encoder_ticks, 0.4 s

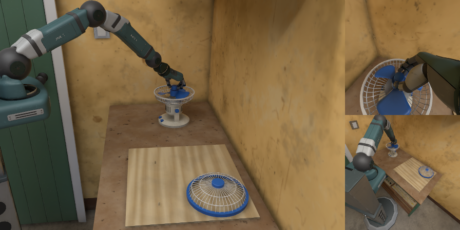R joints -7 59 76 1 49, 793 131 203, 21 48 -85, 87 -49 -7, 28, tips 15 26 124, 24 69 125, 6 69 124. Torso joints 778. Base. Camera -32 -1189 777, 47 77 -43, 85 -52 1
1964,2722,2907,2060,2604,28,15,26,124,24,69,125,6,69,124,778,0,0,2048

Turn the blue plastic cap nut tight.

1943,2733,2847,2109,2040,27,15,27,123,24,69,125,6,69,124,778,0,0,2048
